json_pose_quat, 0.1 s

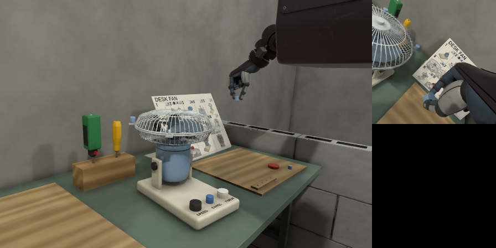R 457 -217 298, 0 0 -100, 95 32 0, 3, tips 13 29 104, 13 51 105, 5 38 52, -8 36 47, -18 35 43. Base. Camera -127 381 363, 81 -55 -20, -56 -83 4
{"arm": {"position": [0.457, -0.217, 0.298], "rotation": [0.002, 0.585, 0.811, -0.001], "gripper": 0.003, "thumb": [0.013, 0.029, 0.104], "index": [0.013, 0.051, 0.105], "middle": [0.005, 0.038, 0.052], "ring": [-0.008, 0.036, 0.047], "little": [-0.018, 0.035, 0.043]}, "base": [0.000, 0.000, 0.000]}

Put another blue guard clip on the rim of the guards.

{"arm": {"position": [0.459, -0.164, 0.327], "rotation": [-0.002, 0.527, 0.850, 0.001], "gripper": 0.000, "thumb": [0.014, 0.043, 0.100], "index": [0.015, 0.038, 0.100], "ring": [-0.008, 0.035, 0.048]}}
